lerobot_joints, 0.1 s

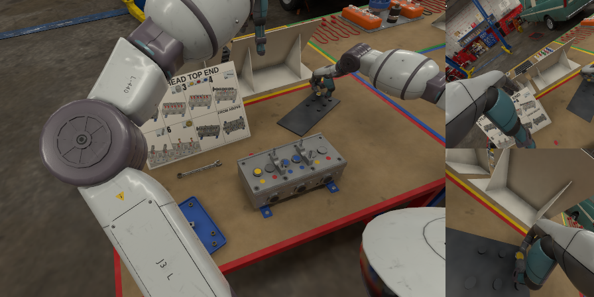R joints 125 50 -93 67 83 -53 13, 971 -426 13, -1 0 -100, 99 11 -1, 8, tips 24 37 133, 26 77 136, 9 54 92. L joints 157 22 -87 79 86 -91 57, 804 -16 438, 0 0 -100, -100 0 0, 119, tips 22 14 152, 30 -130 154, 6 -130 154. Torso joints 320. Base. Camera 169 248 752, 66 -16 -73, -32 -94 -9
{"right_j1.pos": 125.1, "right_j2.pos": 49.8, "right_j3.pos": -92.7, "right_j4.pos": 66.8, "right_j5.pos": 83.5, "right_j6.pos": -52.6, "right_j7.pos": 13.1, "right_grip.pos": 7, "right_thumb_x.pos": 23.9, "right_thumb_y.pos": 36.8, "right_thumb_z.pos": 133.0, "right_index_x.pos": 26.3, "right_index_y.pos": 76.6, "right_index_z.pos": 135.5, "right_middle_x.pos": 8.8, "right_middle_y.pos": 54.4, "right_middle_z.pos": 92.4, "left_j1.pos": 156.8, "left_j2.pos": 21.8, "left_j3.pos": -86.6, "left_j4.pos": 79.1, "left_j5.pos": 85.6, "left_j6.pos": -91.0, "left_j7.pos": 57.1, "left_grip.pos": 100, "left_thumb_x.pos": 21.5, "left_thumb_y.pos": 13.6, "left_thumb_z.pos": 151.9, "left_index_x.pos": 29.9, "left_index_y.pos": -129.6, "left_index_z.pos": 153.6, "left_middle_x.pos": 5.8, "left_middle_y.pos": -130.2, "left_middle_z.pos": 154.5, "t1.pos": 320.3, "forward.pos": 0.0, "left.pos": 0.0, "turn_left.pos": 0.0}

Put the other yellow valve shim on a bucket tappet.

{"right_j1.pos": 125.0, "right_j2.pos": 49.8, "right_j3.pos": -92.7, "right_j4.pos": 66.8, "right_j5.pos": 83.4, "right_j6.pos": -52.6, "right_j7.pos": 13.1, "right_grip.pos": 3, "right_thumb_x.pos": 24.9, "right_thumb_y.pos": 40.8, "right_thumb_z.pos": 132.0, "right_index_x.pos": 27.3, "right_index_y.pos": 72.6, "right_index_z.pos": 134.5, "right_middle_x.pos": 8.8, "right_middle_y.pos": 53.4, "right_middle_z.pos": 88.7, "left_j1.pos": 156.8, "left_j2.pos": 21.8, "left_j3.pos": -86.6, "left_j4.pos": 79.1, "left_j5.pos": 85.6, "left_j6.pos": -91.0, "left_j7.pos": 57.1, "left_grip.pos": 100, "left_thumb_x.pos": 21.5, "left_thumb_y.pos": 13.6, "left_thumb_z.pos": 151.9, "left_index_x.pos": 29.9, "left_index_y.pos": -129.6, "left_index_z.pos": 153.6, "left_middle_x.pos": 5.8, "left_middle_y.pos": -130.2, "left_middle_z.pos": 154.5, "t1.pos": 320.3, "forward.pos": 0.0, "left.pos": -0.1, "turn_left.pos": 0.0}
